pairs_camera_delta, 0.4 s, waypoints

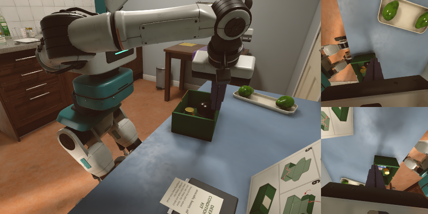R 162 -7 539, 15 59 79, -92 -21 33, 2. L 302 -173 828, -11 95 29, 92 21 -34, 2. Base. Camera 438, 1 -88 -48

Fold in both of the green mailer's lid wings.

R: position x=-10 y=-2 z=+4 rotation rx=-0.8 ry=+7.4 rz=+4.2 grip=+3 | L: position x=-10 y=-2 z=+3 rotation rx=+0.5 ry=-7.1 rz=-3.5 grip=+3 | base forward=+0 left=+0 turn_left=+0.0
